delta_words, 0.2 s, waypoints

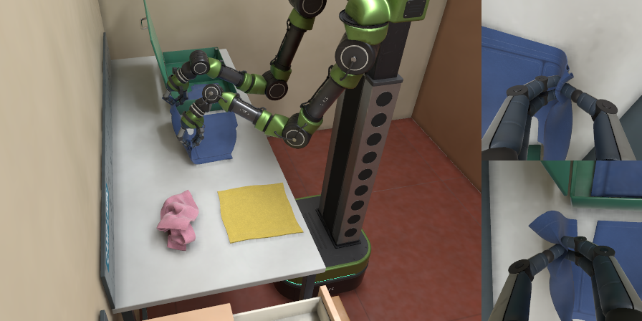R -273 1018 1582, -24 94 26, 91 12 39, 0, tips 0 -5 141, 12 7 144, -12 7 144. L -196 1079 1373, -17 99 -4, -89 -17 -43, 0, tips 0 7 141, 12 -9 144, -12 -8 144. Base. Camera 1953, 0 65 76, 100 -1 0

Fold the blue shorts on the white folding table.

R right 84 up 9 away 21 tipnear 4 ccw 1 tipleft 4 open 1t500522486i500483491m500481490 L right 44 up 5 away 10 tipnear 1 tipleft 2 open 1t500480488i500517492m500517492 B500500500
